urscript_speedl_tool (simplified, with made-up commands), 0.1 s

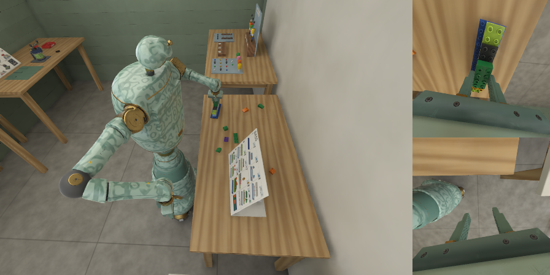R -196 909 355, 0 100 -1, 17 -1 -99, 50. L 50 989 1273, 6 97 25, -98 1 20, 31. Base. Camera 1087, -2 74 67, 100 3 0

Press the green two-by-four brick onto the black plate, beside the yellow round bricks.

right: speedl(in_tool([0.000, 0.000, 0.000, 0.00, 0.00, 0.00]), a=5)
right: rq_move(139)
left: speedl(in_tool([0.007, 0.004, 0.027, 0.00, 0.00, 0.00]), a=5)
left: rq_move(252)
set_base([0.000, 0.000, 0.00])
